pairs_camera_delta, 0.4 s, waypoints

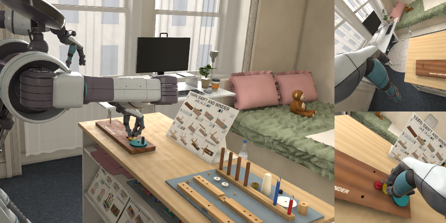R -186 115 1934, -6 95 29, 89 -8 44, 7, tips 21 42 153, 34 67 154, 9 72 155. L -525 -271 2038, -6 95 29, -38 25 -89, 119, tips 21 14 152, 30 -130 154, 6 -130 154. Base. Camera 755, 7 -95 -29

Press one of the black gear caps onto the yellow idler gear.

R: position x=+0 y=+3 z=+2 grip=-7 thumb thumb_x=+1 thumb_y=+11 thumb_z=-3 index index_x=-1 index_y=-4 index_z=-1 middle middle_x=+0 middle_y=-6 middle_z=-2 | L: position x=+0 y=+0 z=+0 | base forward=+0 left=+0 turn_left=+0.0
